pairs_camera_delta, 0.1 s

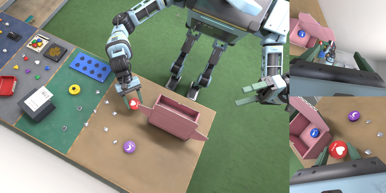R -49 33 975, 30 84 45, -92 38 -11, 57. L 346 2 717, -95 28 10, -21 -38 -90, 110. Base. Camera 1003, 5 -39 -92

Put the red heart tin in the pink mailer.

R: position x=+32 y=-33 z=-17 rotation rx=+3.5 ry=+1.7 rz=+5.4 grip=-5 | L: position x=+0 y=+0 z=+0 | base forward=+0 left=+0 turn_left=+0.0
